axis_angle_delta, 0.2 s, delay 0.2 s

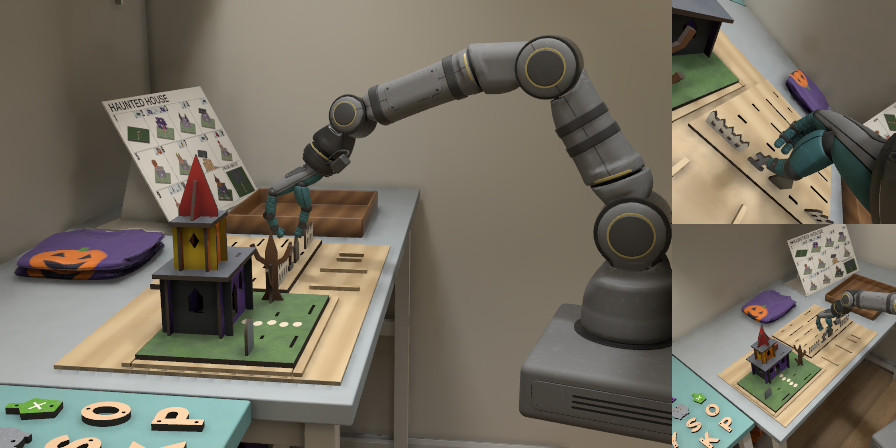R 590 70 79, 0 0 -100, 96 29 0, 16, tips 12 25 104, 18 53 105, 4 54 105. Base. Camera -56 1245 415, 42 -88 -23, -90 -43 -1

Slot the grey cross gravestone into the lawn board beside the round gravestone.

position: -0.1 0.8 -0.1; gripper: 1.6; thumb: 0.0 0.1 0.0; index: 0.0 0.0 0.0; middle: 0.0 0.0 0.0
base: 0.0 -0.6 0.0
